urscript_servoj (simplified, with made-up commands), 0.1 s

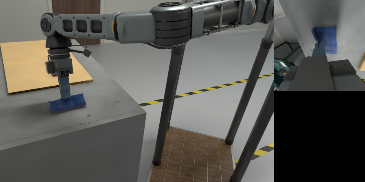R joints 34 83 97 67 -77 -96 -57, 631 -563 52, 21 21 -95, -67 -68 -30, 2. Torso joints 356. Camera 1194 -195 444, -85 -19 -49, -27 96 9
servoj([0.5953, 1.4560, 1.6919, 1.1639, -1.3458, -1.6672, -0.9993])
rq_move(248)
set_torso([0.356])

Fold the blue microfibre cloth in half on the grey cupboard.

servoj([0.6928, 1.4677, 1.7383, 1.0736, -1.3368, -1.7178, -1.0054])
rq_move(254)
set_torso([0.354])
